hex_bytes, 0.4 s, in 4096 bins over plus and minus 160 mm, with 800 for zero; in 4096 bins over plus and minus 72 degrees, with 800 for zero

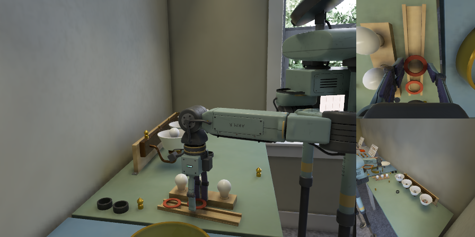R 37 407 743, 0 100 0, -43 0 -90, 56. Base. Camera 454, -1 21 98, 100 5 0

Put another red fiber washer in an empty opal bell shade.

75C67D3F1800800800930800800800
